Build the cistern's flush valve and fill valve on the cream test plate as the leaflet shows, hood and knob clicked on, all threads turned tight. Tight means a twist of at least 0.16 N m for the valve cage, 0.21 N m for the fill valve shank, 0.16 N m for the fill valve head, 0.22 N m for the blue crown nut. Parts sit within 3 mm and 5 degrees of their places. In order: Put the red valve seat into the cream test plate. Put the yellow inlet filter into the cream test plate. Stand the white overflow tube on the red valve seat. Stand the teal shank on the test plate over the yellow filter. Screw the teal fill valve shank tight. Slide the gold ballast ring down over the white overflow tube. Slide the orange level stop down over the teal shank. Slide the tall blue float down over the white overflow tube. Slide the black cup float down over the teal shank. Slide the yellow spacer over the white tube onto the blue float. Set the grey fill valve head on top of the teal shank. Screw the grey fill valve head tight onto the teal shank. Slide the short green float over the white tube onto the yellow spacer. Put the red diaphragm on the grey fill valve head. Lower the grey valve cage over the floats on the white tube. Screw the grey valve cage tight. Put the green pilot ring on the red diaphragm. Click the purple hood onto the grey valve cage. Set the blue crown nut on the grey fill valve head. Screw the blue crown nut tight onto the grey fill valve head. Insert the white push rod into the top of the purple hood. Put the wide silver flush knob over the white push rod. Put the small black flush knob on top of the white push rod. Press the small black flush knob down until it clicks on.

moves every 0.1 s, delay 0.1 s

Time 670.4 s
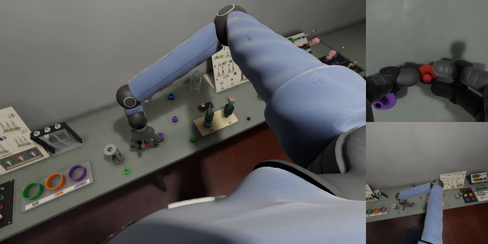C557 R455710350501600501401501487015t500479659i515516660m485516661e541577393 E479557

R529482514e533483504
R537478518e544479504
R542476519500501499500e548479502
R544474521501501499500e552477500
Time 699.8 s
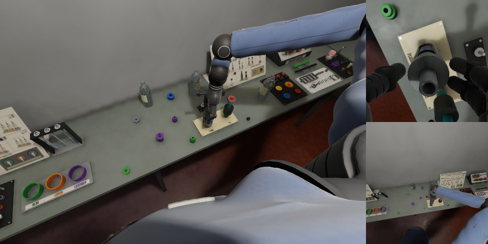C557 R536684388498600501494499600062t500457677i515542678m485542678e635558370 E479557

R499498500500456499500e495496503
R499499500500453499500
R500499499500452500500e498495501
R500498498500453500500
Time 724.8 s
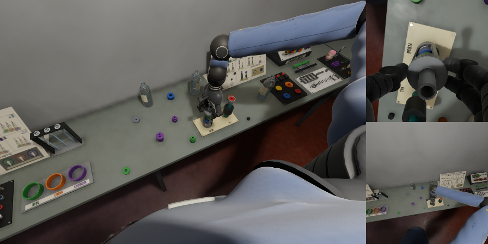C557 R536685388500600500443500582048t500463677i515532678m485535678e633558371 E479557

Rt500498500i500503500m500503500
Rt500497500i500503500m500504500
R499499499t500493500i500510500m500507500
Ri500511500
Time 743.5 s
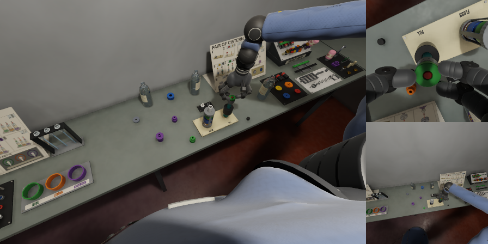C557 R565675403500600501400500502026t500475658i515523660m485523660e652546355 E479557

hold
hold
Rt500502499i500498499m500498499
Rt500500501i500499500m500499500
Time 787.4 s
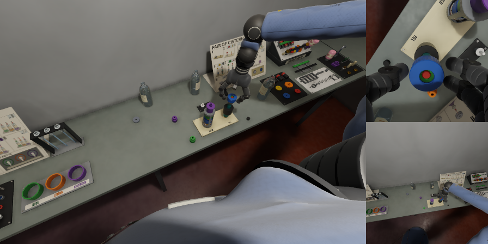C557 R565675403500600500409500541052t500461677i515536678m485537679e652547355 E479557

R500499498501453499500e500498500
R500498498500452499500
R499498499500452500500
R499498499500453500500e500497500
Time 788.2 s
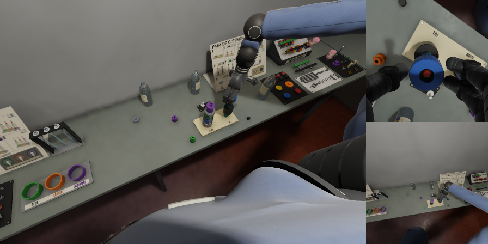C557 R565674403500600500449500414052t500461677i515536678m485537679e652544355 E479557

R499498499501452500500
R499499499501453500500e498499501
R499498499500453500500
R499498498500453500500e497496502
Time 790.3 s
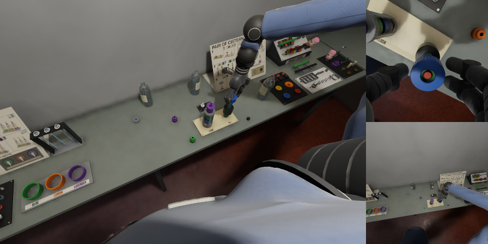C557 R565674403500600500562500579052t500461677i515536678m485537679e649537357 E479557

Rt500506500i500495500m500494500
Rt500506500i500495500m500494500
Rt500500499i500495500m500499499
Rt500502499i500499500m500498499
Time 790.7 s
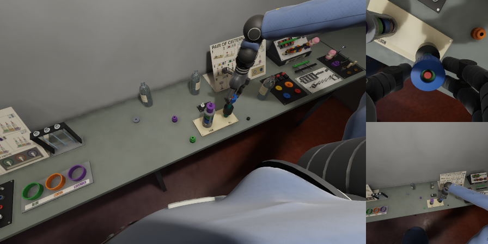C557 R565674403500600500562500578041t500467677i515530678m485531679e649537358 E479557

Rt500507498i500497499m500494498
Rt500512497i500494498m500491498
R499498498500506499500t500514496i500492497m500489497
R499498499500524499500i500492498
R499498499500540500500
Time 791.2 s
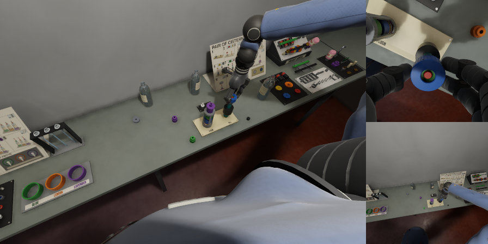C557 R565674402501600500569499573039t500468676i515530678m485530678e648537358 E479557

R500498499500546501500e505505496
R500498499500548500500
R500498498500547500500
R499498498500547500500e501505499
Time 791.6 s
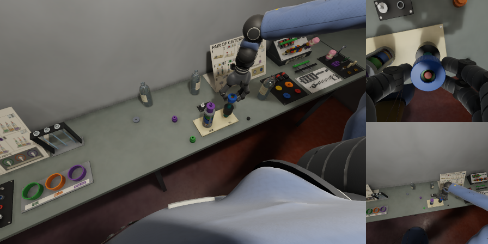C557 R565674403500600500599500512039t500468676i515530678m485530678e649539357 E479557

R500498498500548500500
R500498498500548500500
R499498498500547500500e503504498
R499498498500547500500
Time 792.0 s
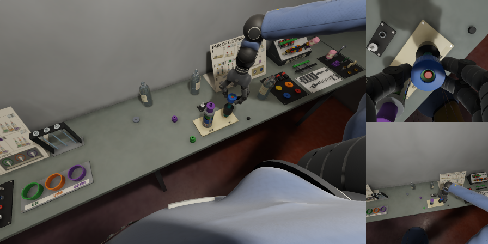C557 R565674403500600500582500443039t500468676i515529678m485530678e650541356 E479557

R499498498500548500500
R499498497500547500500e501505499
R499498497500548500500
R499498498500547500500e501503499
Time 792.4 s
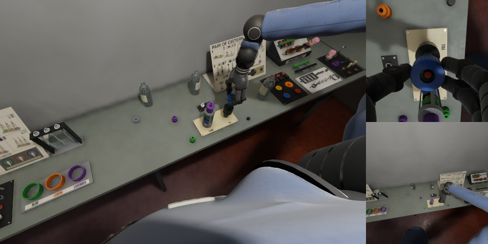C557 R565675403500600500524500403039t500468676i515529678m485529678e651542356 E479557

R499498497500547500500
R498498497500547500500
R499498498500547500500e500502500
R499498498500548500500
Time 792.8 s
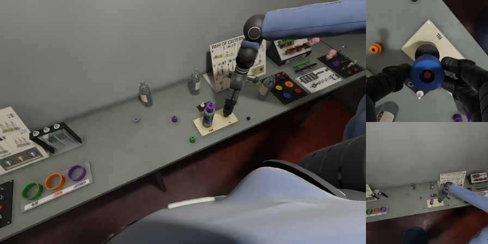C557 R565674403500600501453501412039t500468676i515529678m485529678e651544355 E479557

R498498498500547500500
R498498498500547500500
R498498498500547500500
R498498498500548500500e501502499
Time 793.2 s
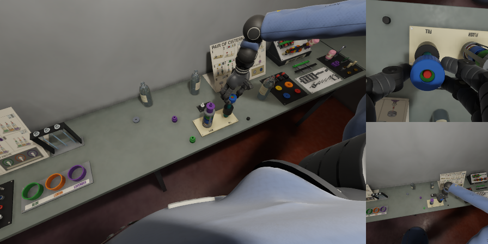C557 R565675403501600500406501465039t500468676i515529678m485529678e651546355 E479557

R498498498500547500500
R498497498500547500500e503503498
R498498498500547501500
R498498498501548500500e502502498
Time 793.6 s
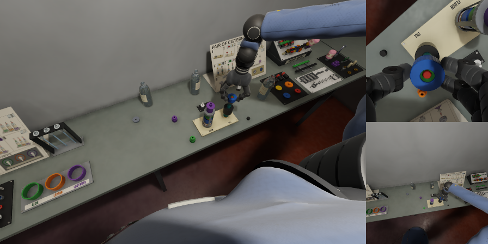C557 R565675402500600500407500536039t500468676i515529678m485529678e652547355 E479557

R498497498501547500500
R498498499500547500500
R498498499500547501500
R498497499500548500500e502501499
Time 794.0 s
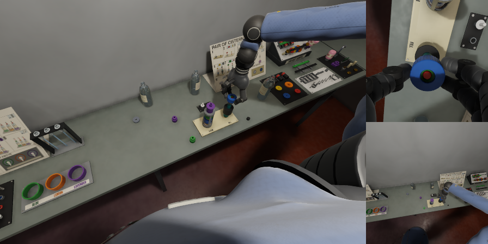C557 R565675402501600500453500589039t500468676i515529678m485529678e652549355 E479557

R499498499500547500500
R498498499500544500500
R499497499500528500500
R499497499
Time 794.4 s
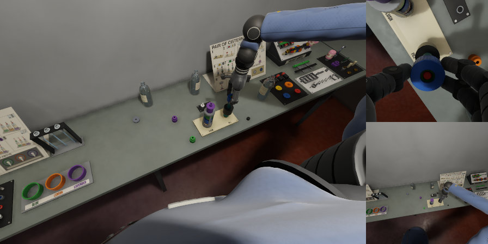C557 R565675403501600500518500598039t500468676i515529678m485529678e652550355 E479557

Re501497500
hold
hold
Rt500510498i500494499m500493499
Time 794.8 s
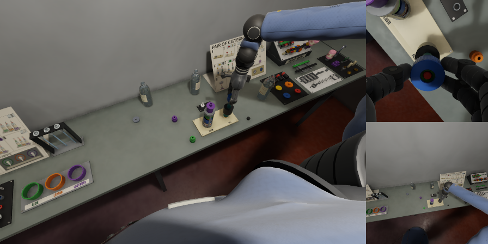C557 R565674402500600500521500598039t500468677i515529678m485530678e652549355 E479557

Rt500503499i500498499m500498499
Rt500499500i500501500m500501500
Rt500498500i500502500m500502500
Rt500497500i500503500m500503500
Rt500496500i500504500m500504500
R499499498t500496500i500505500m500505500
Rt500498500
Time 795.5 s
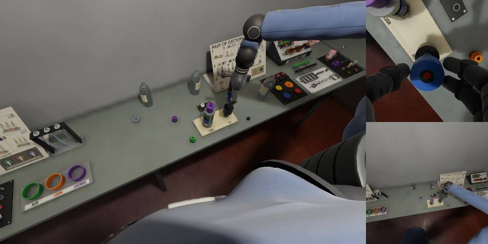C557 R565674403500600500521500598048t500463677i515533678m485534678e652549355 E479557

hold
hold
R500498498501497500500i500501500
R500498498501481500500
R499498499500463500500
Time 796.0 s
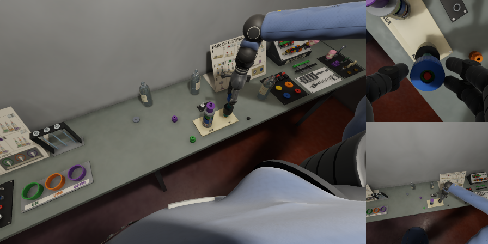C557 R565674402500600500519499598052t500462677i515536678m485537678e652549355 E479557

R499499499500455500500e500497500
R499499499500454500500
R499498499500454500500
R500498498500454499500e499498501
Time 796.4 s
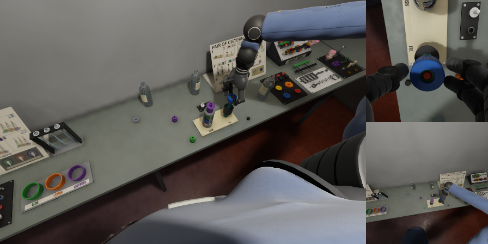C557 R565674403500600501458499591053t500462677i515536678m485537678e652548355 E479557

R500498498500453500500
R499498499500454500500
R499499499500454500500e499497501
R499498499500453500500
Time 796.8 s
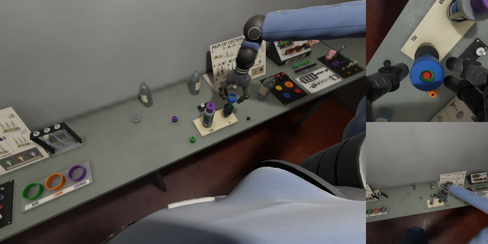C557 R565675402500600500409500542053t500462677i515537678m485537678e652547355 E479557

R500498499501454500500
R500499498501454500500e499497500
R500498498500453499500
R499498499500454499500
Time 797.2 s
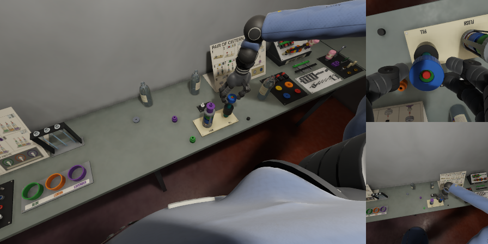C557 R565675402500600501404500472053t500462677i515537678m485537678e652545355 E479557

R499498499500454500500
R499498499500454500500e500498500
R499498499500454500500
R499499499500453500500e499497501
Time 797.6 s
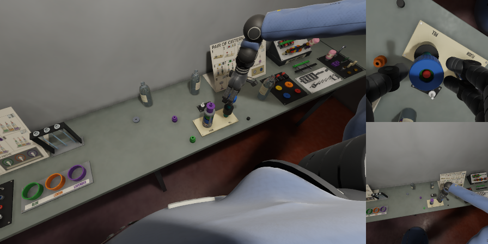C557 R565674403500600500445500416053t500462677i515537678m485537678e651544356 E479557

R499498499500454500500
R499498498500454500500e499497501
R500499498500454500500
R499499498501454500500
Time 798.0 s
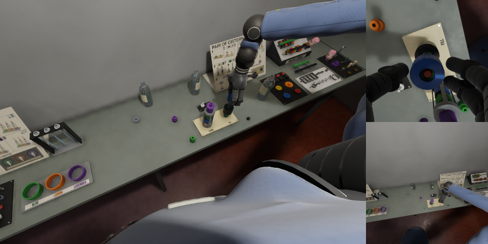C557 R565675403500600500513500401053t500462677i515537678m485537678e651543356 E479557

R499499498501454500500e498497501
R499498499500454500500
R499497499500454500500
R500498498500453500500e498497501
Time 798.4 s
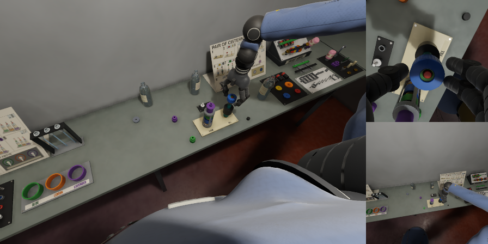C557 R565675403500600500574500433053t500462677i515537678m485537678e650541357 E479557

R500499498500453500500
R499498499500463500500
R499498499500481500500
hold
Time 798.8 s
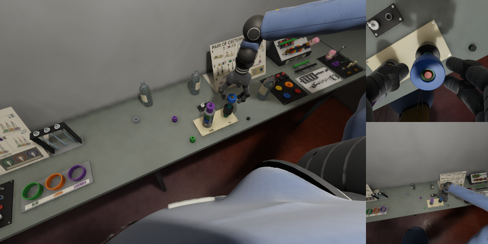C557 R565675403500600500600500492053t500462677i515537678m485537678e649540357 E479557

hold
Rt500504500i500497500m500496500
Rt500505500i500495500m500495500
Rt500505500i500495500m500495500
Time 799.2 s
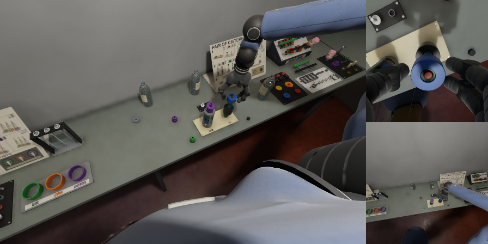C557 R565675403500600500600500497049t500464677i515535678m485535678e649540357 E479557

Rt500505500i500495500m500495500
Rt500505500i500495500m500495500
Rt500500499i500499500m500495500
Rt500509497i500494498m500493498
Rt500520494i500486496m500486496
R499498498500502500500t500529490i500479494m500480493
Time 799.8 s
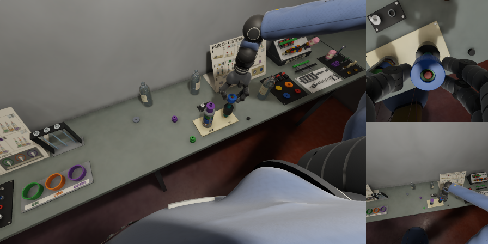C557 R565675403500600500600500497039t500468676i515530678m485529678e649540357 E479557

R500498498500518500500i500480494m500480493
R500498498501537500500i500479494m500479493e502503498
R500498498501546500500
R500498498500548500500
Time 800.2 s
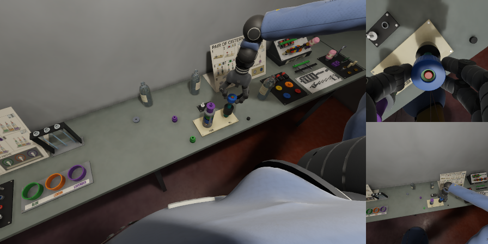C557 R565675403500600501592500461037t500469676i515529678m485529678e650540357 E479557

R500498498500548500500e500503500
R499498498500548500500
R499498498500548500500
R499498497500549500500e503504498
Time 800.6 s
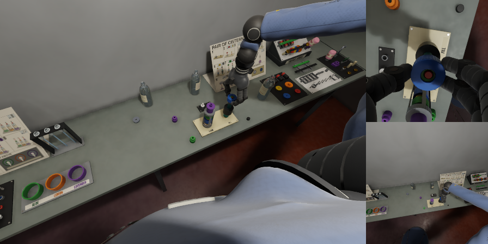C557 R565675403500600500543500410037t500469676i515529678m485529678e650542356 E479557

R499498497500548500500
R499498497500547500500
R499498497500548500500e501504499
R499498497500548500500
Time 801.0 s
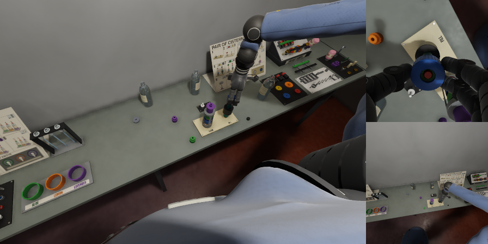C557 R565675403500600501472501404037t500469676i515529678m485529678e651544356 E479557

R498498497500548500500
R498498497500548500500e501505499
R498498498500548501500
R498498498500548501500e502502498
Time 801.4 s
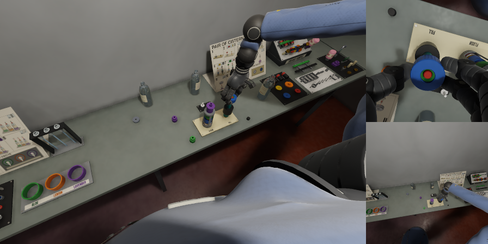C557 R565674403501600500415501447037t500469676i515529678m485528678e651544355 E479557

R498498498500548500500
R498498498500548500500
R498498498500548500500
R498498498500548500500e502503498
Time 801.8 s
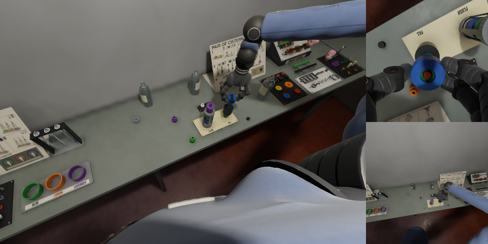C557 R565675403500600500401500517037t500469676i515529678m485529678e652547355 E479557

R498498498500549500500
R498498499500549500500
R498498499501548500500e502503499
R498498499501546500500
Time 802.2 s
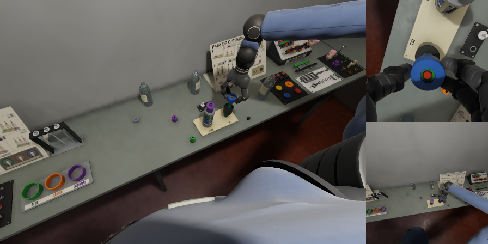C557 R565674403501600500438500578037t500469676i515529678m485529678e652548355 E479557

R498498499500530500500
R498498499500512500500
hold
hold
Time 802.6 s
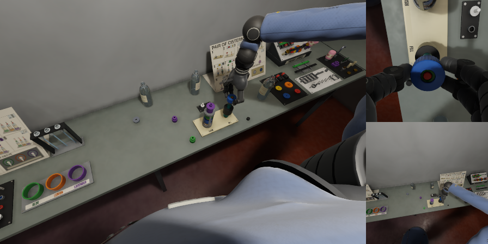C557 R565675403501600500467500595037t500469676i515528678m485529678e652549355 E479557

Rt500516495i500490497m500488497
Rt500501500i500499500m500499500
Rt500499500i500501500m500501500
Rt500498500i500503500m500502500
R499498499500502500500t500498500i500504500m500504500
Rt500494500i500508500m500507500
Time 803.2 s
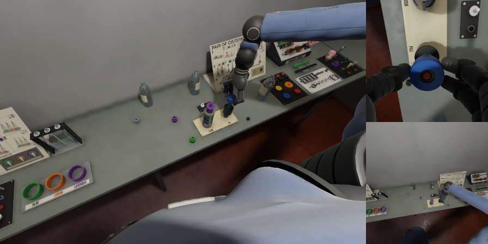C557 R565675403501600500468500595042t500466677i515530678m485531678e652549355 E479557

Rt500494500i500507500
hold
Rt500499500
R500499498
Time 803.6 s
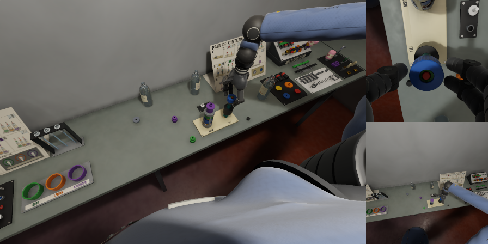C557 R565675403501600500470500595056t500460677i515537678m485538678e652549355 E479557

hold
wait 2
R499493498
R498486499
R496478501e501491499
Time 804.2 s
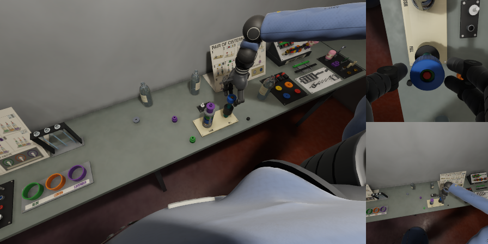C557 R565674402501600500470500595055t500460677i515538678m485538678e652549355 E479557

R491472503
R481471508
R472478513500500500500
R464495518
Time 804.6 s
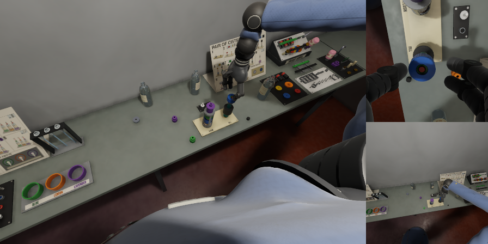C557 R561664405500600500470500595055t500460677i515538678m485538678e650545357 E479557

R459511521e462502532
R458525521e458507533
R462533519
R468541515
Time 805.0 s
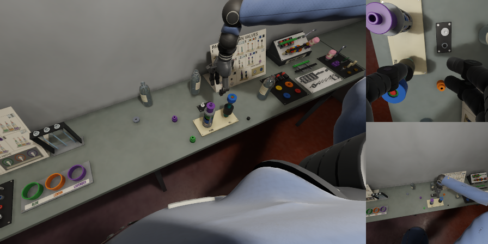C557 R544667414501600500470501595055t500460677i515538678m485538678e635544370 E479557

R476544511e471523518
R484542507e477521513
R491537504e486520507
R496527501e493516503
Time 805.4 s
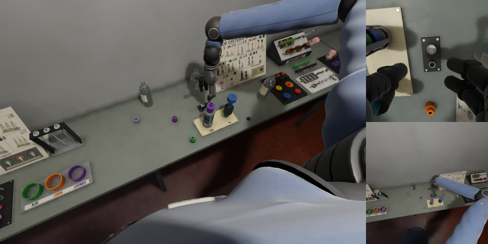C557 R533686419501600499470501595055t500460677i515538678m485538678e620553379 E479557

R499516499
R500507499
hold
hold
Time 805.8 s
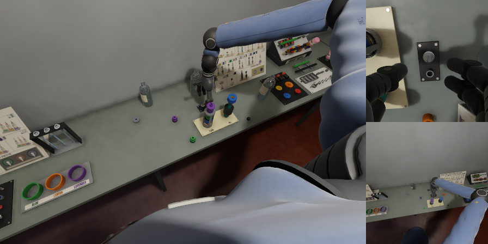C557 R532696420500600500470500595055t500460677i515538678m485538678e618558380 E479557

hold
R499499498t500509500i500492500m500491500
R499501498t500513500i500488500m500487500
R499502499t500505500i500497500m500497500
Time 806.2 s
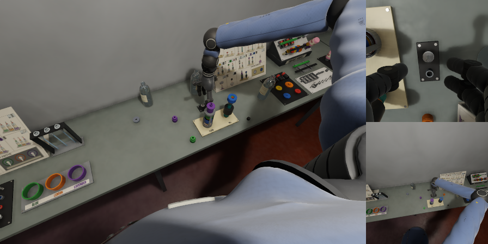C557 R532696420500600500470500595052t500462677i515536678m485536678e618558380 E479557

R499504499t500508498i500494499m500494499
R499505499t500504500i500496500
R499506499t500508498i500494499m500493498
R499510499t500517494i500487496m500486496
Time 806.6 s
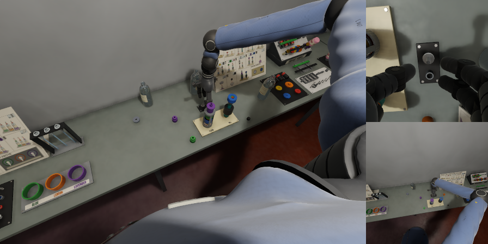C557 R532698420500600500470500595032t500473676i515527678m485527678e617559380 E479557

R499514500t500503500i500498500m500499500
R499518499t500494503i500503502m500504502
R499521498e493512502
R499520499m500503501e493511502
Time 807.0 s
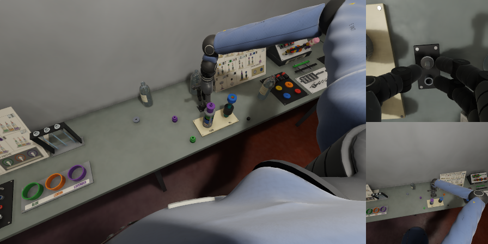C557 R531705420500600500470500595021t500479675i515522677m485522677e615563380 E479557

R499515499t500498500i500501500e495510501
R500509498e498507500
R500503499e499503500
hold
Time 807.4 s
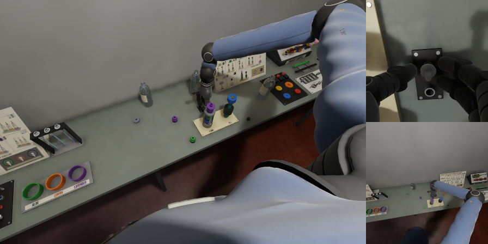C557 R531713420500600500470500595029t500474677i515525678m485525678e613567381 E479557

hold
Rt500505500i500496500m500496500
R499498498i500495500m500495500
Rt500505500i500495500m500495500
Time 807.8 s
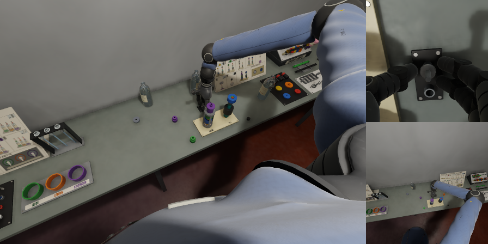C557 R531713420500600500470500595025t500476677i515523678m485523678e613567381 E479557

Rt500505500i500495500m500495500
R500498499t500505500i500495500m500495500
Rt500502500i500495500m500495500
Ri500499500m500499500
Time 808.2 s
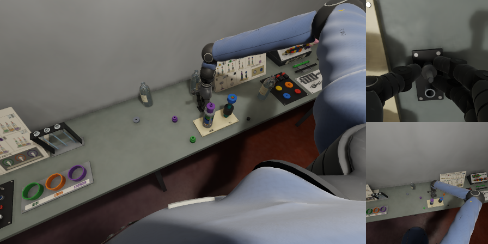C557 R531713420500600500470500595015t500481677i515518679m485518678e613567381 E479557

Rt500505498i500497499m500498499
hold
Rt500506498i500496499m500497499
hold
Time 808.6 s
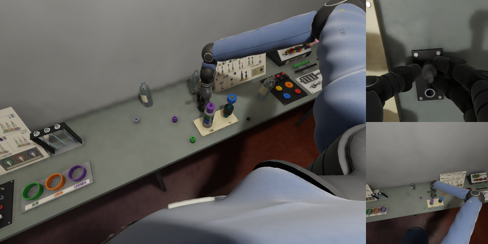C557 R531713420500600500470500595014t500481677i515518679m485517678e613567381 E479557

hold
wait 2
R500497499
R500495499
R499493499
